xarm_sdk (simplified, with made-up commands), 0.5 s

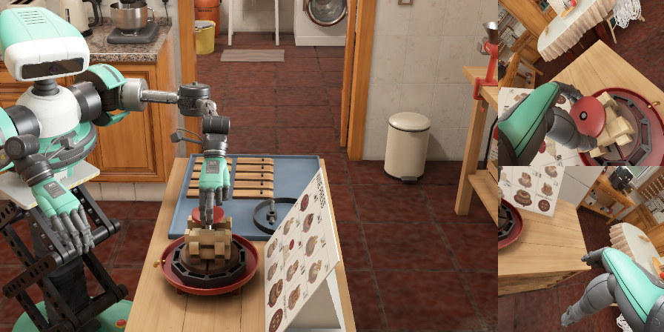R 516 -303 269, 0 0 -100, 100 0 0, 96, tips 15 -12 123, 21 106 124, 4 106 125, -13 107 122, -28 104 102. L 626 36 206, 1 -2 -100, -58 81 -2, 75, tips 15 -3 126, 24 -93 126, 6 -93 125, -10 -43 56, -22 -42 51. Base. Camera 1516 -970 1030, -53 71 -46, 80 60 0
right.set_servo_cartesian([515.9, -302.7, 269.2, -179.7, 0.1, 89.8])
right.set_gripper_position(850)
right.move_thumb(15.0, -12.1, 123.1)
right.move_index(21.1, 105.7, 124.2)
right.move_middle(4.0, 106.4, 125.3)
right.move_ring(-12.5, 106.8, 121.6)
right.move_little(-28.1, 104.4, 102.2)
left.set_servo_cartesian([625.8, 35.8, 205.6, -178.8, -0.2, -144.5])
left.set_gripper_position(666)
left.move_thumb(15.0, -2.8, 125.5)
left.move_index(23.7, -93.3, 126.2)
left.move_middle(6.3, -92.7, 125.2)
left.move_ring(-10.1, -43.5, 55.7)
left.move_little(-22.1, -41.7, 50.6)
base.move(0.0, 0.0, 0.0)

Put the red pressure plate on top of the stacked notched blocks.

right.set_servo_cartesian([515.3, -302.5, 269.5, -179.8, 0.1, 89.8])
right.move_thumb(14.9, -12.0, 123.1)
right.move_index(21.1, 105.6, 124.2)
right.move_middle(3.9, 106.3, 125.3)
right.move_ring(-12.6, 106.7, 121.6)
right.move_little(-28.2, 104.3, 102.2)
left.set_servo_cartesian([625.0, 35.8, 193.6, -178.7, -0.2, -144.5])
left.set_gripper_position(534)
left.move_thumb(16.6, -34.0, 123.4)
left.move_index(22.1, -76.2, 127.0)
left.move_middle(6.4, -77.7, 123.4)
left.move_ring(-10.3, -43.0, 56.0)
left.move_little(-21.5, -41.7, 51.4)
base.move(0.1, -0.1, 0.0)
